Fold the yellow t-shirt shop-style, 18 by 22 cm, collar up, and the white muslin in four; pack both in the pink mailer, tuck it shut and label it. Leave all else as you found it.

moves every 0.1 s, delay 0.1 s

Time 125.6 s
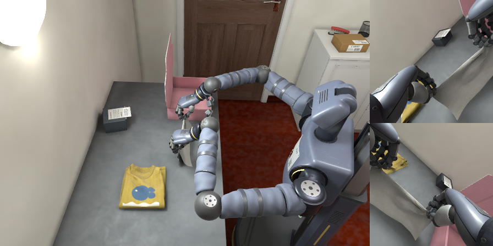C545 R498739497488599499401488491000t516544622i522556625m504554624r488552622l472553609e596708542 L493739449488599503596513475000t517457623i522443625m505446624r487449622l473446610e519710362

R496485496500500503500 L495486496501500502500
R496487497499500503500 L495487496500500503500
R496489497r500499500 L497489496500500502500
R498492498500500502500 L498493498500500501500
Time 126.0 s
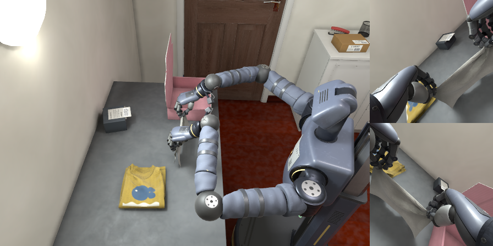C545 R496733495483599498402483491000t516544622i522556625m504554624r488552622l472553609e595706541 L491733448484599504596517475000t517457623i522443625m505446624r487449622l473446610e519707360

R499496499 L499497499
hold
hold
L500500500
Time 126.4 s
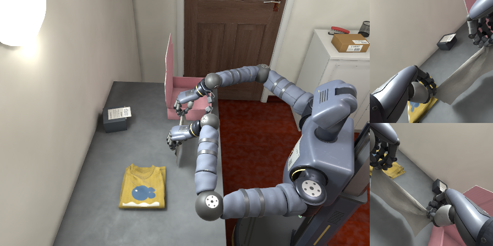C545 R496732495482598498402482491000t516544622i522556625m504554624r488551622l472553609e595705541 L491732447484599504595517475000t517457623i522443625m505446624r487449622l473446610e519706360

hold
hold
hold
hold
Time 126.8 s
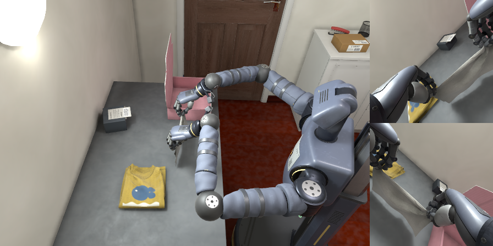C545 R496732495482598498402482491000t516544622i522556625m504554624r488551622l472553609e595705541 L491732447484599504595517475000t517457623i522443625m505446624r487449622l473446610e519706360

hold
hold
hold
hold
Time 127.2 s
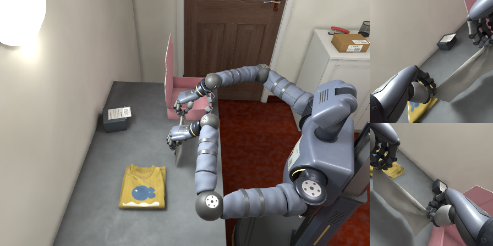C545 R496732495482598498402482491000t516544622i522556625m504554624r488551622l472553609e595705541 L491732447484599504595517475000t517457623i522443625m505446624r487449622l473446610e519706360

R501503500 L500503500
R501507500500500502500 L500506500501500501500
R502510500500500503500 L501508500
R503510500500500503500 L501509500
R504511499499500504500 L501511499
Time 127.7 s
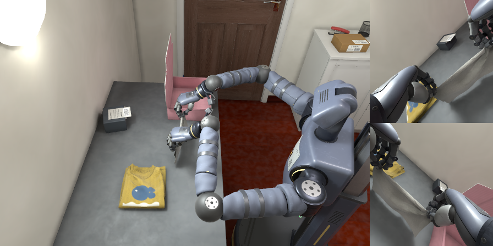C545 R496734495480598498402480491000t516544622i522556625m504554624r488551622l472553609e596707542 L491734447483598505595518476000t517457623i522443625m505446624r487449622l473446610e519708359

R505513499499500504500 L502511499500500501500
R506513499500500504500 L503512500
R507513499500500504500 L503512500500500501500
R508512498500500504500 L503512500
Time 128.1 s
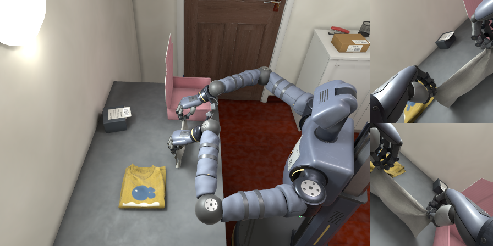C545 R498740494474597498404474492000t516544622i522556625m504554624r488551622l472553609e599711544 L491739447482598505595519476000t517457623i522443625m505446624r487449622l473446610e519710359

R509512499500500503500 L505512499500500501500
R509511499499500503500 L506511499501500501500
R510510499 L505510499501500501500
R510508498500500502500 L505509499500500501500
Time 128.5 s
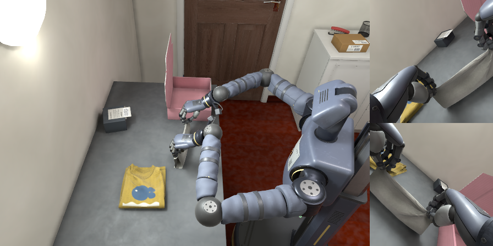C545 R501745494469595497405469492000t516544622i522556625m504554624r488551622l472553609e603716547 L493744447480598505595520476000t517457623i522443625m505446624r487449622l473446610e519713358

R509507498500500502500 L506509499500500501500
R508505499500500502500e508501504 L505507499
R506504499 L504505500500500501500
R504503499 L503503500
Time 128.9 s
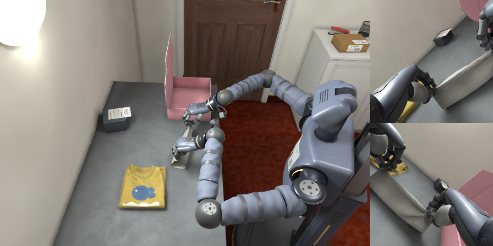C545 R505748493466594497406466492000t516544622i522556625m504554624r488551622l472553609e607718548 L495748447479598506595522476000t517457623i522443625m505446624r487449622l473446610e519716357

hold
hold
hold
hold
R503500500 L503500499
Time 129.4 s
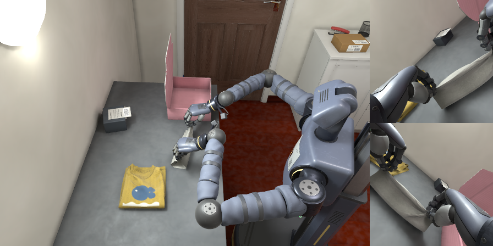C545 R506749493466594497406466492000t516544622i522556625m504554624r488551622l472553609e608718549 L496749447478597506594522476000t517457623i522443625m505446624r487449622l473446610e519716358

R506502499500500501500 L507500499
R508504499500501501500 L510501498
R510504499 L511501498500500501500
R511504498 L511502498
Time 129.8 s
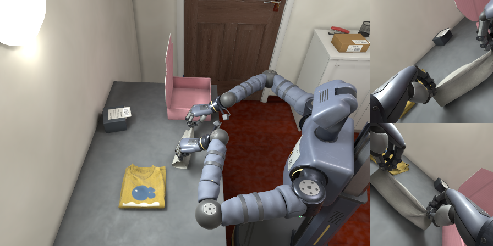C545 R509750493465594497407465493000t516544622i522556625m504554624r488551622l472553609e609719549 L499749446478597506594523476000t517457623i522443625m505446624r487449622l473446610e519716358

R511505498500501501500 L512503498
R511506498 L513503498500500501500e500499502
R512507498 L514504498e500500502
R513508498500501501500 L514506498501500501500e500503500
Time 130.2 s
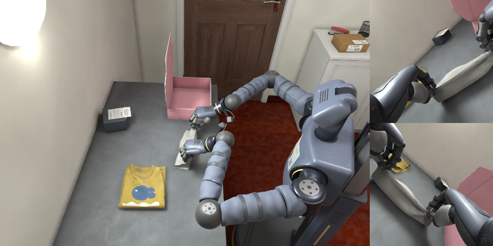C545 R514752492464593497407464494000t516544622i522556625m504554624r488551622l472553609e612721551 L505750445476597506594524476000t517457623i522443625m505446624r487449622l473446610e519717358

R513509498 L513509498
R512509498 L511510498500500501500
R511508499500501501500 L511510499
R511509498 L510511498500500501500
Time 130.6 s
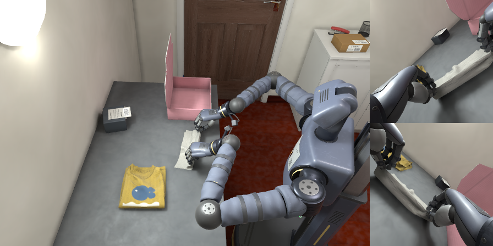C545 R519756491463593498407463495000t516544622i522556625m504554624r488551622l472553609e616723552 L510754445475597507594526476000t517457623i522443625m505446624r487449622l473446610e519719358

R511509498500501501500 L509511498
R510509498 L508512499
R509509498500501501500 L506512499500500501500
R508509499 L505511499
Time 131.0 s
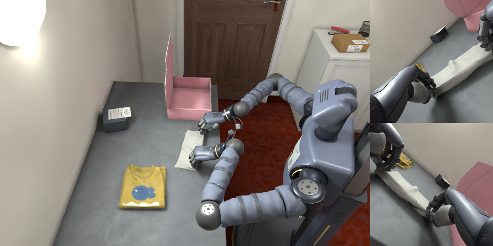C545 R524760491461592498408461496000t516544622i522556625m504554624r488551622l472553609e620726552 L514759444474596507593527476000t517457623i522443625m505446624r487449622l473446610e520722359

R507509499 L504510499
R505508499 L502509499
R503507500 L501508500
L501505500
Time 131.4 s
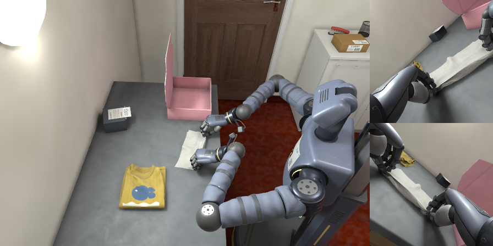C545 R526764490461592499408461496000t516544622i522556625m504554624r488551622l472553609e622728552 L515763444473596507593527476000t517457623i522443625m505446624r487449622l473446610e520725360

hold
R500500500
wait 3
R501500500t501510496
Rt501508497i499492498m500498500 L501500499t500493497i499506498m500501500r500498500l500499500
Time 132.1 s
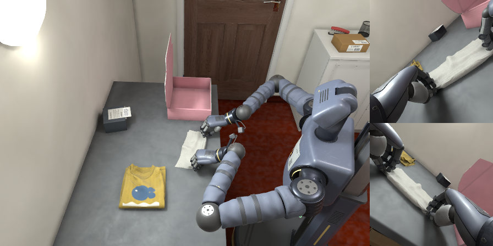C545 R526764490461592499408461496000t516544622i522556625m504554624r488551622l472553609e622729552 L515764444473596507593527476000t517457623i522443625m505446624r487449622l473446610e520726360

R501500500500501499500t500505498i499494498m500499500r500502500l500502500 L501499499t499502500i499502499m499498501r500495500l500496500
R501499500t500497501i499499500m500503501r500506500l500506500 L501499499500500499500t498509501i499497500m499495501r500492500l500495499e499496498
R501498500t499492502i499503500m500505501r500508500 L501499499t498510502m500494501r500493500l500494500
R502499500t499490502i500505500m500506501r500508500l500506500 L502499500t499510502i500495501m500494501r500494500l500493500
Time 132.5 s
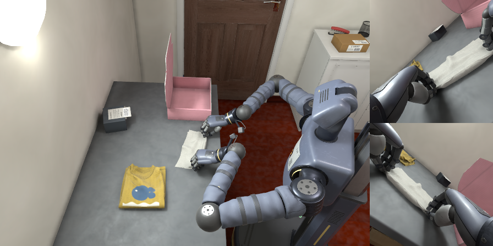C545 R527764490462592499408462497000t516543623i521556625m504554624r488553621l472555609e622729552 L516764444474596507593527476001t516459623i521444625m504444625r487444622l473443609e520725359

R502499500500500499500i500505500l500506500 L502498500500500499500t500505501
R501498500t500495500i500504500m500503500r500504500l500505500 L502498500t500504500i500496500m500497500r500496500l500495500
R501498499500500499500t500497500i500503500m500503500r500503500l500504500 Lm500497500r500497500l500496500
R501498499500499499500t500497500i500503500m500503500r500503500l500504500 L501498500500500499500t500502500i500497500r500497500
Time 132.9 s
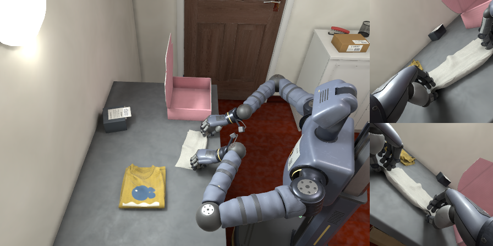C545 R528764490463593499407463497013t515533624i521561625m504560625r488561621l472563609e622728553 L517763443475597507594526476016t515469625i521438625m504438625r487438622l473436609e520725360

R501498500500499499500t500497500i500503500m500503500r500503500 L501498500t500503500i500496500m500496500r500496500l500496500
R502498501500500498500t500496500i500503500m500504500r500504500l500504500 L501497499499501499500t500504500i500496500
R502498500t500496500i500503500m500504500r500504500l500503500 L501494500499503498500t500505500i500495500m500495500r500496500l500495500
R501497500500500499500t500496500i500503500m500504500r500504500l500504500 L500490500499504498500i500497500m500497500r500497500l500497500
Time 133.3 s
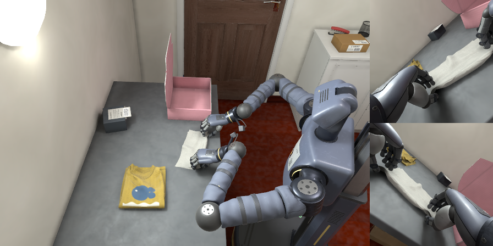C545 R528763490464593499407464497020t515529624i521564625m504564625r487565621l472567609e622727553 L517762443477597506594524475024t515472624i521434625m504434625r487433622l473431609e520724359

R500492500500501498500t501496500i500504500m500503500r500503500l500504500 L499487501499506497500t500505500i500496500m500495500r500495500l500495500
R501487501500501497500i500504500m500503500r500503500e495486501 L499486502499508496500m500497500l500497500
R501484502500501496500t500496500i500504500m500504500r500503500l500503500e496484502 L498488502499510497500t500504500i500496500m500496500r500496500l500496500
R501481503500502496500i500503500r500503500l500503500 L498492503499513498500t500503500i500497500m500497500r500497500l500497500
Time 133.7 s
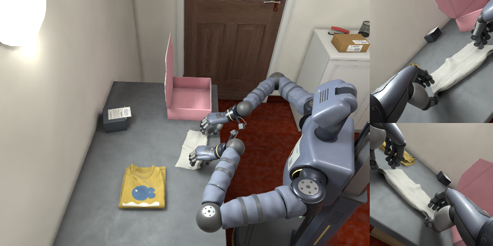C545 R529760490467595499406467498029t515525624i521569625m504569625r487569621l472572609e621724553 L517757444482598507592519467034t515477624i521429625m504429625r487428622l473426609e520721356

R501479505500503497500 L498494505499514499500t500503500i500497500
R502480507500504498500t500498500i500502500m500502500r500502500l500502500 L497495506499515499500t501503500i500497500m500497500r500497500l500497500
R502480509500504498500 L497495507499515498500m500498500r500498500
R502481510500503498500t500498500r500502500l500502500 L497495509499515498500t500503500i500497500m500497500r500497500l500497500e501492491
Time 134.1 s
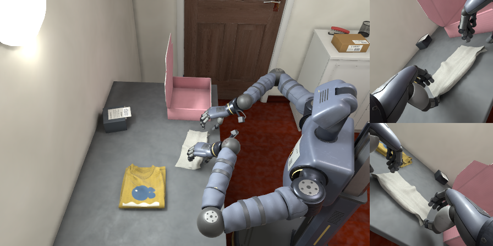C545 R529751493472596500404472502035t515522624i521572625m504572625r487572621l472574609e620719554 L516755446485599508584517448041t515481624i521425625m504425625r487425622l473423609e521718351

R502482511500503499500i500501500r500501500 L496495510499515498500t500502500
R502482512500504499500i500501500m500501500r500501500 L496496511499515498500t500503500i500498500m500498500r500498500l500498500
R503483514500504498500t500499500r500501500 L496497511499515499500
R503484515500504498500 L497498511499515499500t500502500i500498500m500498500r500498500l500498500
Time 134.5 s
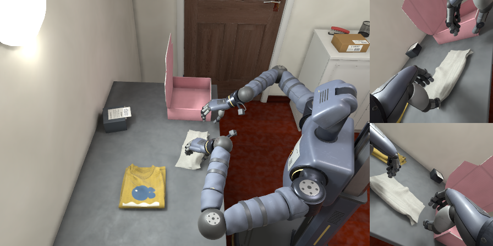C545 R530743498474597502404474507038t515520624i521573625m504573625r487574622l472576609e621715554 L515753450491599509570513430046t515484624i521422625m504422625r487422622l473420609e521716349

R504486515500505499500 L497499510499515498500
R504487516500505499500 L497500510499515499500t500502500i500498500m500498500r500498500l500498500
R505488516500505499500 L497500510499515499500
R506489517500505499500 L498500511499514499500t500502500i500499500m500499500r500498500
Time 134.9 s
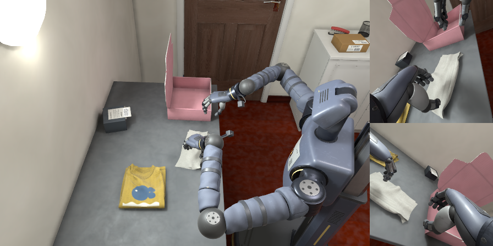C545 R532737504476597503404476514039t515520624i521574625m504574625r487575622l472576609e625711555 L513752455494599509552510415050t515486624i521421625m504420625r487420622l473418609e521715350

R506491517500505499500 L498500511500514500500i500499500r500499500l500499500
R506492517500505499500e510493501 L498501511500514500500i500499500m500499500r500499500
R506492516499505499500 L498501511499514500500t500501500i500499500l500499500
R507493516499505499500 L498501511499514500500t500501500i500498500m500498500r500499500l500499500
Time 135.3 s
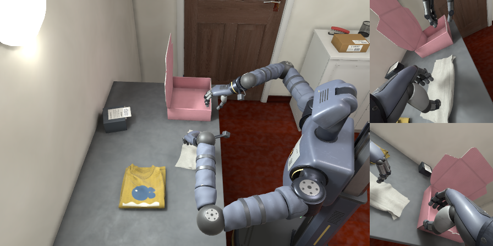C545 R535732512478597505405477521039t515520624i521574625m504574625r487575622l472576609e629709556 L512752460497600508533509406053t515487624i521419625m504419625r487419622l472416609e520715353

R507495517500504499500 L498501511499513500500t500501500m500499500r500499500
R507495517500504499500 L498501509499512500500t500501500m500499500r500498500l500499500
R507496515500504499500 L499501508499512500500t500501500
R508496514500503499500 L499501507499512500500t500501500i500499500m500499500l500499500
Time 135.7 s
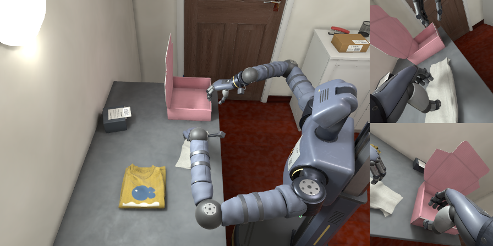C545 R538730519480598505406479528039t515520624i521574625m504574625r487575622l472576609e634708557 L511753464499600507513507401055t515488624i521418625m504418625r487418622l472415609e519716358

R508496514500503499500 L499502507499512500500t500501500
R507497513500503499500 L499502506499511500500t500501500m500499500r500499500l500499500
R506498512500503499500 L499503505499510500500
R507498512500502499500 L499504505499509500500t500501500i500499500m500499500
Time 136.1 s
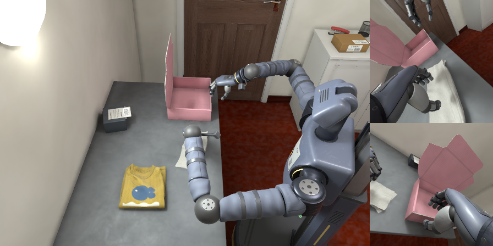C545 R541728526481598506407480532039t515520624i521574625m504574625r487575622l472576609e638708557 L511753467500600505495505400057t515489624i521417625m504417625r487416622l472414609e519717363

R507498511500502499500 L500506505500509500500e499501511
R506498510499502499500 L500507505500509500500t500501500m500499500
R506499509499502499500 L499507504499508500500
R505500508500502499500 L500507502499506500500
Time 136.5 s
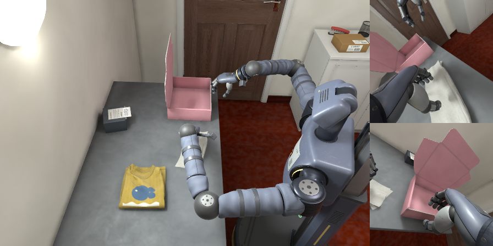C545 R544728531483598506408482535039t515520624i521574625m504574625r487575622l472576609e642708558 L511756470501600505481505402059t515490625i521416625m504416625r487416622l472414609e519719367

R503500504 L500505501500503500500
L500502500500501500500
hold
R500500500
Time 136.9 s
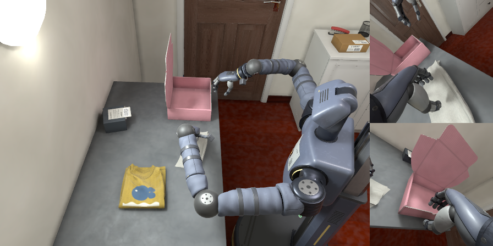C545 R545728533484599506409483537039t515520624i521574625m504574625r487575622l472576609e644708558 L511758470501600504475504403059t515490625i521416625m504416625r487416622l472414609e519720369

hold
L501503500
L501506500
L501509500
L501511500
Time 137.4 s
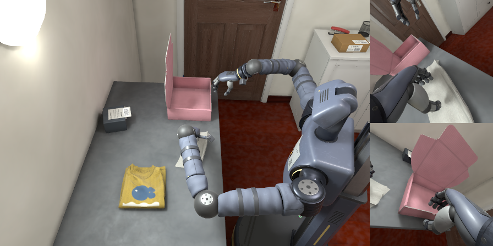C545 R545728533484598506409483537039t515520624i521574625m504574625r487575622l472576609e644708558 L511760470501600504475504403059t515490625i521416625m504416625r487416622l472414609e519721369

L502510500
L501508500
hold
hold
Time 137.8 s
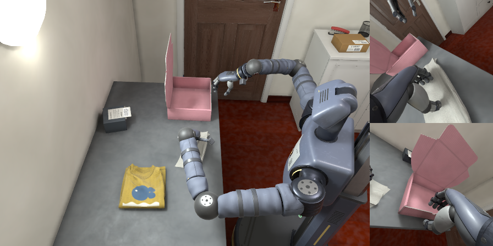C545 R545728533484599506409483537039t515520624i521574625m504574625r487575622l472576609e644708558 L511764470501600504475504403059t515490625i521416625m504416625r487416622l472414609e519723369

hold
L500501500
L500502500
L501502500
L501502500
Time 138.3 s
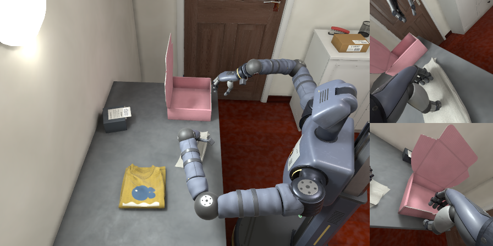C545 R545728533484599506409483537039t515520624i521574625m504574625r487575622l472576609e644708558 L511765470501600504475504403059t515490625i521416625m504416625r487416622l472414609e519723369

L500502500
L500503500
Lt501496500i500502500m500501500r500506500l500506500
L500504500t501488499i500506500m500503499
Lt502480498i500510499m500505499
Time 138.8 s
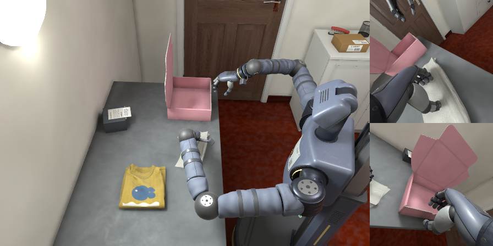C545 R545728533484598506409483537039t515520624i521574625m504574625r487575622l472576609e644708558 L511765470501600503475504403058t515490624i521417625m504416625r487419622l472417610e519724369

L500504500t502479497i500511499m500506499r500503500l500503500
L500504500t501483497i500510499m500508500r500505500l500505500
Lt499512502i500496501m500501501r500499500l500499500
L500500500500500500500t498520503
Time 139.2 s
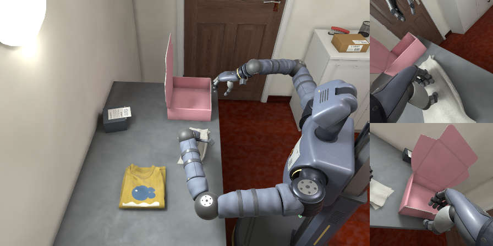C545 R545728533484598506409483537039t515520624i521574625m504574625r487575622l472576609e644708558 L511766471501600503475504403026t516468621i521429624m504424624r487424622l472423609e519724369

Lt498523503i500491501m500497501
Lt499517501i500497500
Lt500511500
Li500501500
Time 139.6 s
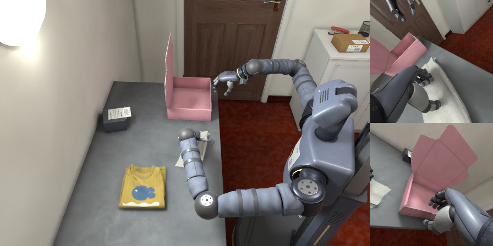C545 R545728533484598506409483537039t515520624i521574625m504574625r487575622l472576609e644708558 L512765471501600503475503403054t514490625i521421625m504422626r487421622l472419609e519724370

Lt501502500
Lt501499500
L500503499499500500500t501497500
L500503499498500500500t501496500
L500504499498500500500t501495500
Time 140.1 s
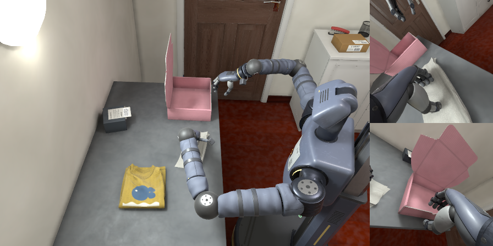C545 R545728533484598506409483537039t515520624i521574625m504574625r487575622l472576609e644708558 L511765471500600502475502403056t514492624i521422625m504421626r487421622l472419609e519723370

Lt502494500
L500504499t501494500
L500505499t501494500
Lt500498500i500501500m500501500r500504500l500503500
Lt501491499i500505499m500503499r500506500l500506500
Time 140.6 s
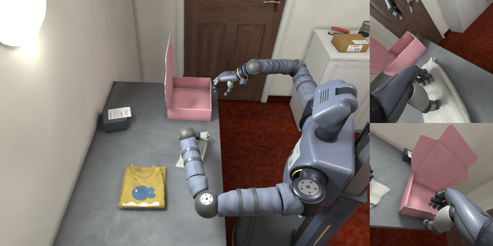C545 R545727533484598506409483537039t515520624i521574625m504574625r487575622l472576609e644708558 L511765470500600501475501403051t515488624i521422625m504421625r487421622l472419609e519723370

Lt501483498i500509499m500505499r500506500
Lt502479497i500511499m500506499l500504500
L499505500t501481497i500510499m500506500r500504500l500504500
Lt501490498i500507499m500506500r500506500l500506500
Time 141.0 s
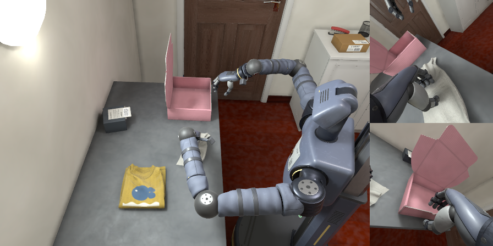C545 R545728533484598506409483537039t515520624i521574625m504574625r487575622l472576609e644708558 L512765470500600501475501403031t516474623i521429625m504426624r487427622l472425609e519723370

L500505499i500506499m500506500r500507500l500507500
Lt499502501i500503500r500506500l500506500
Lt499501501i500503500m500503500r500505500l500505500
L499505498t499502501i500501501m500502501r500504500l500504500
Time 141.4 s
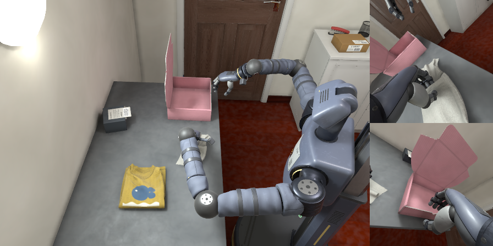C545 R545728533484598506409483537039t515520624i521574625m504574625r487575622l472576609e644708558 L512766471500600501475501403014t516465621i521437623m504434624r487435622l472433609e519723370

Lt500495499i500504500m500503500
Lt501492498i500505499m500504500r500503500l500502500
L499506498t501490497i500507499m500505500l501502500
Lt501492498r500503500l501503500
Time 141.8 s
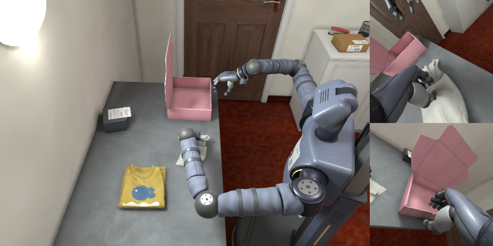C545 R545728533484598506409483537039t515520624i521574625m504574625r487575622l472576609e644708558 L512766471500600501475502403008t516462621i521441623m504437624r487439622l472437609e519723370

Lt500494498i500504499m500503500r500503500l500503500
Lt500493498i499505499m500503500r500503500l500503500
Lr500503500l500503500
Lt500492498i500506499m500503500
